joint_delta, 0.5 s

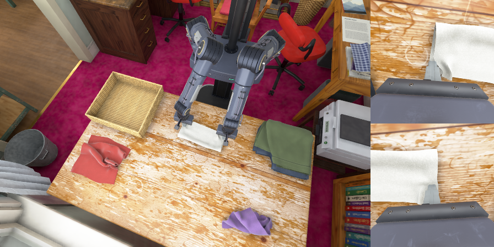R joints -33 77 -47 89 47 37 -26, 505 -142 779, 0 0 -100, 0 -100 0, 0. L joints -26 71 -31 87 18 30 -3, 512 118 778, 1 0 -100, 0 -100 0, 0. Torso joints 565. Base. Camera 935 56 1837, -38 -17 -91, -33 94 -4

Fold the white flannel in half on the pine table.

R475483476516499522502500 L481473490515495518507500 B500500500
